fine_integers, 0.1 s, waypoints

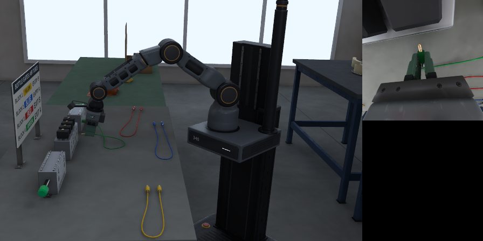R 554 -323 56, 15 -13 -98, -65 -76 0, 13. Base. Camera 1536 1131 699, -69 -65 -32, -70 72 4
55367,-32309,5580,28655,-10617,2816,1251,0,0,0

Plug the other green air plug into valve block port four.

55506,-32453,5580,28632,-10651,2843,0,46,0,1
